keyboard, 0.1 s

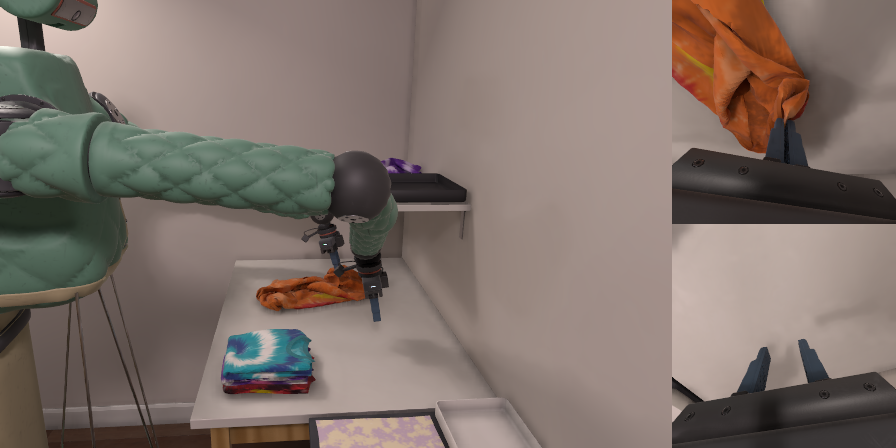R 122 600 1216, 17 98 4, -2 -3 100, 40. L 18 620 1611, 28 96 -7, 28 -1 96, 3. Base. Camera 1472, 1 27 96, 100 -2 0

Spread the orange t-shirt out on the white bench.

L> a10 r13 s5 e1 l1 x2
